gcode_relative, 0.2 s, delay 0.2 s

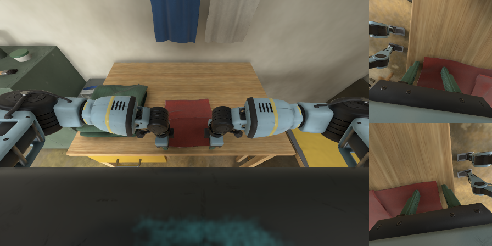R 406 -127 798, 7 0 -100, -100 -1 -7, 56. L 405 91 796, 6 0 -100, 100 0 6, 56. Base. Head 0 57. Camera 156 0 1352, 54 0 -84, 0 -100 0

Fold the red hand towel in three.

T1 G91 G1 X0.0 Y-0.1 Z-2.5
T2 G91 G1 X0.3 Y0.1 Z-2.3
